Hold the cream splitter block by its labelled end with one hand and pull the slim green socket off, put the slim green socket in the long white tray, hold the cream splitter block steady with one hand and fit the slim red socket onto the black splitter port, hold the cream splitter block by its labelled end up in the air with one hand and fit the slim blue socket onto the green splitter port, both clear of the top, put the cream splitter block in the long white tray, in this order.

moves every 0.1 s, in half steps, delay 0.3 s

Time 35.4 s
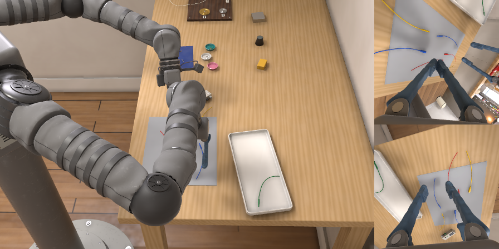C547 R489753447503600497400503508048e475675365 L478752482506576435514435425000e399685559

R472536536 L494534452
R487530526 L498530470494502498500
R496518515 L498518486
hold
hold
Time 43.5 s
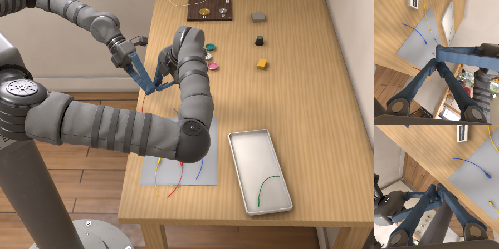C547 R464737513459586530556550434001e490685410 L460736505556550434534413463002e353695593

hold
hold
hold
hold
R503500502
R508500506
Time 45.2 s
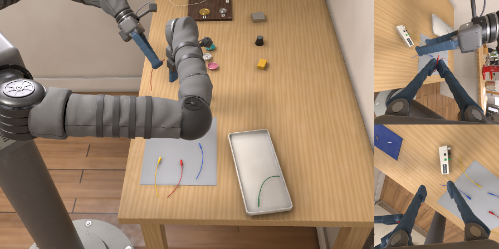C547 R484745521497598522565518426056e492680422 L466724525553557437480436426002e353685596

R510548503499502489500 L501498508567572441500
R504528501 L500500503566574442500
R501514498 L499502502565576444500
L500502500565578447500
L499502502562578447500
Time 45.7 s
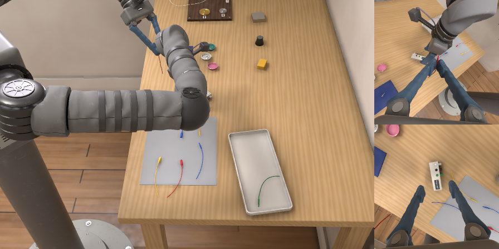C547 R491757523519597517564500424065e491681430 L468719533549565442425497434002e356679596

L498502499561580449500
L499500502560582450500
L499500502558582452500
L500500500557582453500
L500502500549572460500
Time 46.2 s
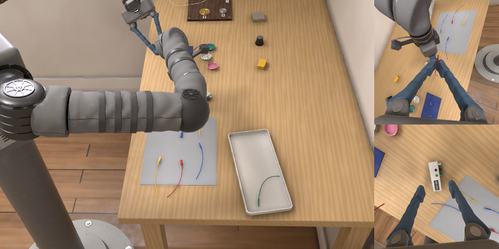C547 R491758523520597517564500423065e491682430 L468720533544573447413549496002e360674595

L500502500536556470500
L499502502522534482500
L499502502512518491500
hold
hold
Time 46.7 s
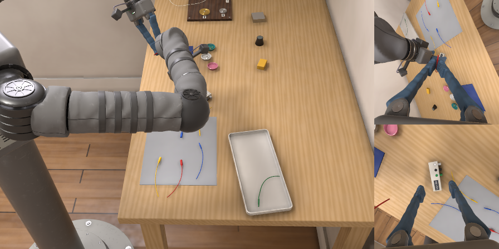C547 R491758523520597517564500423065e491682430 L468720533540578452445562556002e363669594

hold
hold
hold
hold
hold
R500508500
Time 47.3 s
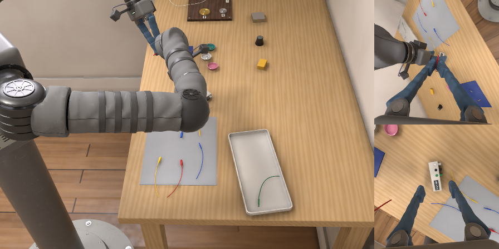C547 R491758523520597517564500423065e491682430 L468720534539579453449561561002e364668594

R500518500500500500479
R499530502
R499534502
R500534500
R500530500
R500522500
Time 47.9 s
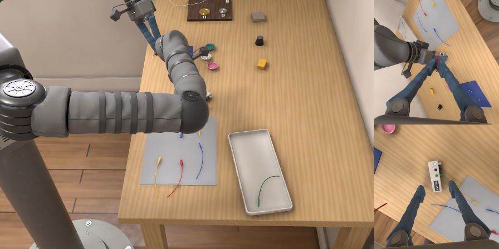C547 R491761523520597517564500423058e490684430 L468720534539579453449561561002e364668594

R500516500
hold
R500504500
hold
R500500500500500500460
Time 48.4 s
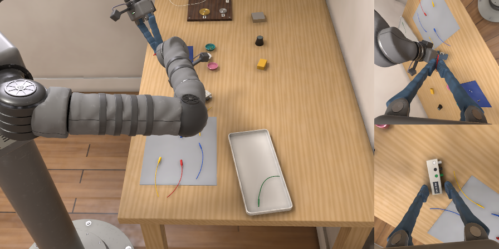C547 R491766523520597517564500423044e490687431 L468720534539579453449561561002e364668594

R500500500500500500460
R500500500500500500460
hold
R500500500500500500467
hold
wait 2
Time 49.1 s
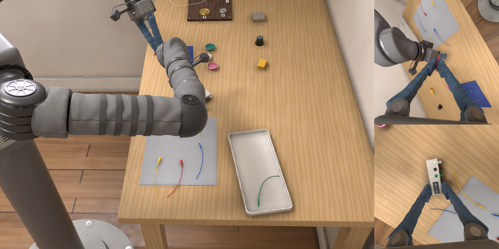C547 R491767523520597517564500423026e490687431 L468720534539579453449561561002e364668594

R498486499 L501500498
R495468496 L501502498
R492436494 L504506495
R487414490499494502500 L504508495
R481410485502478504500 L505510494
R472422481504456508500 L505510494
R464446474507434511500 L505512494
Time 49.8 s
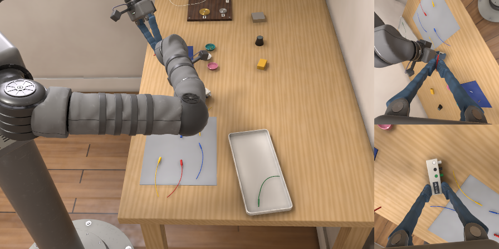C547 R490762522520597517564500423026e490685430 L468720533539579453449561561002e364669594

R459462471510416513500 L506512492
R456472468516406512500 L505512494
R456474468523404510500 L506512492
R454474469528404507500 L505512494
R454476469532406505500 L506510492498500499500
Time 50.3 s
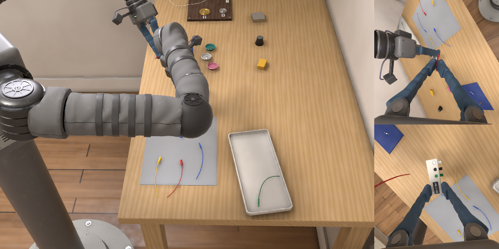C547 R484747518508597525586506450026e492677420 L469723532539579453449561561002e365670593

R454474469539408503500 L506510492
R456474468543410501500 L506512492
R459476471542420498500 L507516491
R467480474538432497500e486504453 L510522487
R477486484527454498500e492500471 L515530484
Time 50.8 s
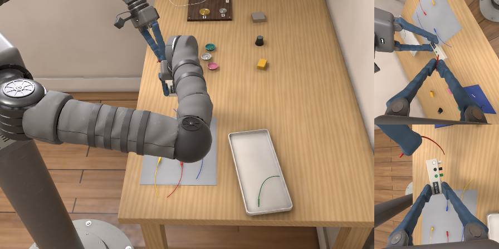C547 R475741511480590539597513520026e491678402 L470725530540579453449562560002e367672592

R487492490516472500500 L519538479
R494498495507488501500 L518534481
L512526484
L507514491
hold
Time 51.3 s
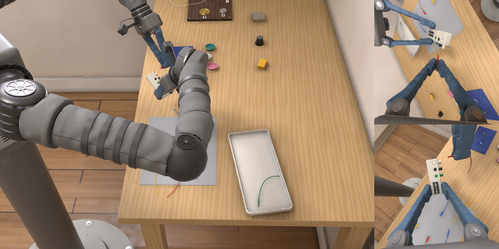C547 R468737506461579547578501563026e488679392 L473730527539579452449562560002e370674590

hold
L500500500
hold
hold
L495502496
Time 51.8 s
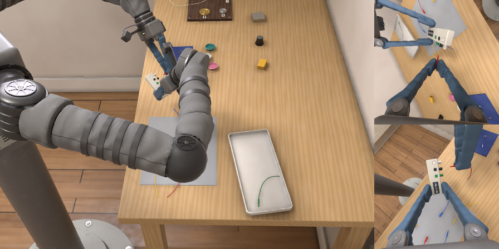C547 R468737506460579547577500564026e488679392 L475734525540579453449562560002e372676589

L491502493
L486504489
L486502489
L487502487
L492500491
L494500495
hold
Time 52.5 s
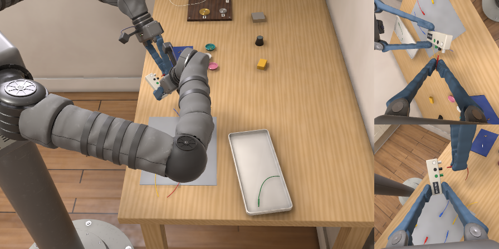C547 R468737506460579547577500564026e488679392 L473734524540579453450562560002e371677589

hold
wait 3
L497500498
L495500496
L494500495
L494500495
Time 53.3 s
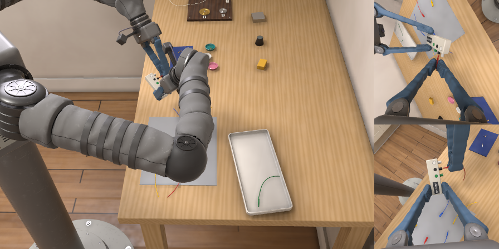C547 R468737506460579547577500564026e488679392 L471734523540579453449562560002e370677590

L494500495
hold
hold
hold
L500500497
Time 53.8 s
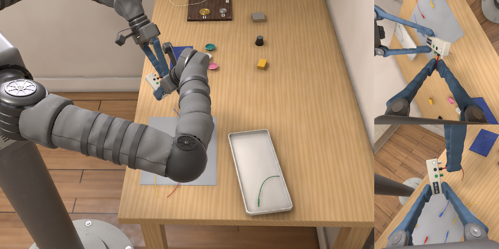C547 R468737506460579547577500564026e488679392 L470734522540579453449562560002e370677590

hold
L497500495
L491500493
L487500490
L486500489
L486502486
L486502486
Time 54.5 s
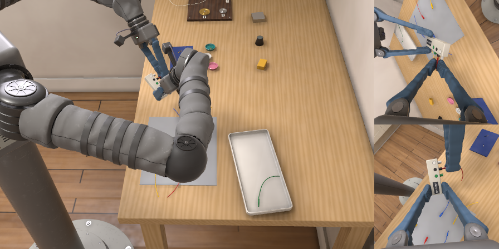C547 R467737506460579547576500565026e488679392 L470734521540579453450562560002e369677590

L487502487
hold
hold
hold
hold
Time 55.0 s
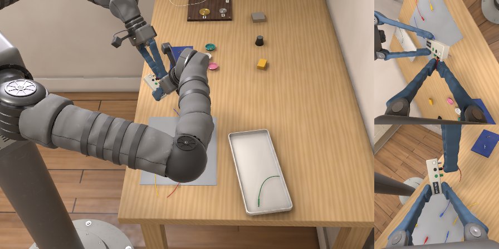C547 R467737506459579546575500566026e488679392 L468734520541579453449562560002e368676591

hold
L499500494
L504500498
L508500503
L509500505
L506500505
L505500504
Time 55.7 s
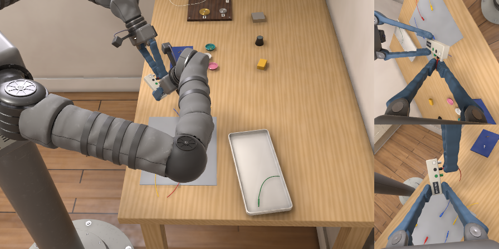C547 R467737506460579547576500565026e488679392 L468734520540579453449562560002e369676591

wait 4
L500500500
L500500500500500500510
L500500500500500500504
hold
L499498502
L495492503
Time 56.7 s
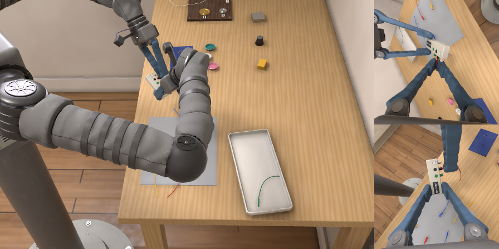C547 R468737506461579547577500564026e488679392 L469734521540579452450562560002e369677590

L491484511
R502500501 L488474516500498500500
R510500503496506502500 L481466524498492506500
R521500506490516503500 L476464530496484512538
R543502513478534503500 L472474532487464526500e478468515
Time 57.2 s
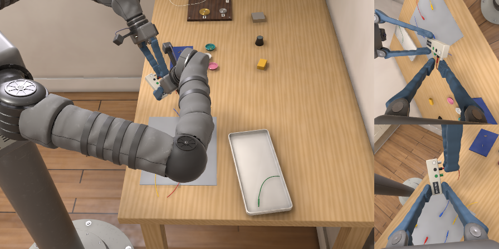C547 R468737506460579547577500564026e488679392 L469734521540579453449562560010e369676591

R564504519468554502500 L469488529480446538500
R584504526462570503500 L466504524476428550500
R595502529460582502500 L465512521475418554500
R600502528462588500500 L465518518475412554500
R602502529464590497500 L465518518476410553500
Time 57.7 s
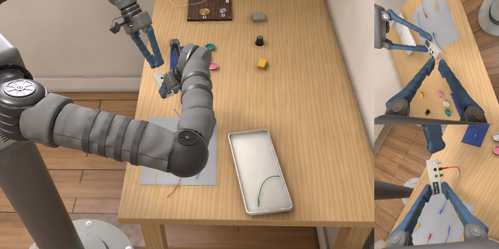C547 R474738508467583545586508550026e489677396 L464727527538581455432558546010e364670594

R602504529470592496500 L468516518478408551500
R600504528475592493500 L472514516478406551500
R600502528479594491500 L480510512479404550500
R596504530481592488500 L487508507480404548500
R575514534487580487500 L495504503484404546500
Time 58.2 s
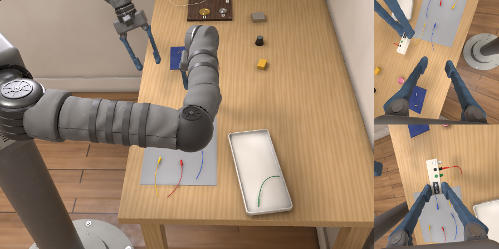C547 R495739514491594533598515486026e492673409 L456730532532587462405527482048e361668595

R543528539491564488500 L497502500485402544500
R501548547496540492500 L499500502488400541500
R469566552499520494500 L499500502489400540500
R453580550 L499500502490400538500
R453584544 L499500502490398535500
